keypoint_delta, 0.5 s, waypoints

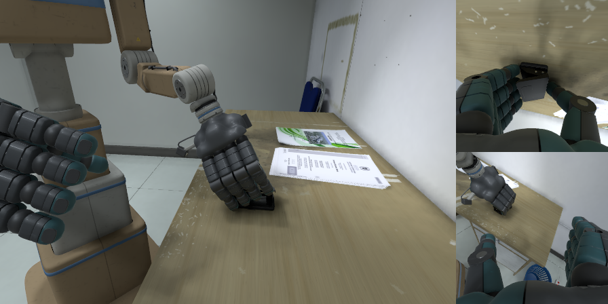R -192 150 285, 89 43 15, 31 -32 -89, 156, tips 0 -96 181, 43 93 184, 14 93 184, -14 93 184, -43 93 184. L 50 304 502, 47 84 -27, 15 23 96, 53, tips 0 44 180, 43 -35 184, 14 -35 184, -14 -35 184, -43 -35 184. Camera 345, 0 39 92, 100 -1 0

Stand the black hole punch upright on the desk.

R500500500 L500477474499499494498501503t500499500i500506500m500506500r500494500l500506500
